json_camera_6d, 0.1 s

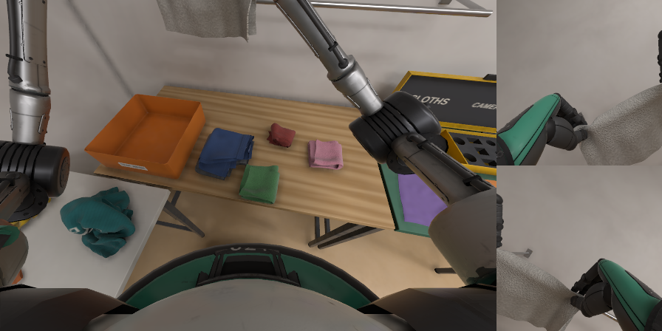R -12 -404 353, -4 -23 97, 13 -97 -22, 1, tips 14 32 125, 22 49 125, 3 49 127, -12 49 120, -27 48 109. L -208 -437 372, 29 -19 94, -13 96 23, 1, tips 14 -34 125, 22 -50 126, 2 -50 126, -12 -44 120, -28 -51 109. Base. Head 0 54. Camera 572, 0 -54 -84
{"right": {"position": [-0.012, -0.404, 0.353], "rotation": [-0.991, -0.113, -0.071, 0.126, -0.966, -0.224], "gripper": 0.001, "thumb": [0.014, 0.032, 0.125], "index": [0.022, 0.049, 0.125], "middle": [0.003, 0.049, 0.127], "ring": [-0.012, 0.049, 0.120], "little": [-0.027, 0.048, 0.109]}, "left": {"position": [-0.208, -0.437, 0.372], "rotation": [0.947, 0.191, -0.260, -0.131, 0.964, 0.233], "gripper": 0.001, "thumb": [0.014, -0.034, 0.125], "index": [0.022, -0.050, 0.126], "middle": [0.002, -0.050, 0.126], "ring": [-0.012, -0.044, 0.120], "little": [-0.028, -0.051, 0.109]}, "base": [0.000, 0.000, 0.000], "head": [-0.001, 0.948]}

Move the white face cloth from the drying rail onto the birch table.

{"right": {"position": [-0.006, -0.387, 0.351], "rotation": [-0.991, -0.102, -0.082, 0.116, -0.974, -0.196], "gripper": 0.000, "thumb": [0.018, 0.062, 0.114], "index": [0.019, 0.033, 0.118], "middle": [0.005, 0.039, 0.121], "ring": [-0.012, 0.050, 0.120], "little": [-0.028, 0.048, 0.109]}, "left": {"position": [-0.203, -0.418, 0.368], "rotation": [0.949, 0.178, -0.260, -0.125, 0.970, 0.207], "gripper": 0.000, "thumb": [0.018, -0.064, 0.113], "index": [0.020, -0.034, 0.119], "middle": [0.004, -0.042, 0.122], "ring": [-0.012, -0.045, 0.120], "little": [-0.027, -0.052, 0.109]}, "base": [0.000, 0.000, 0.000], "head": [-0.001, 0.947]}
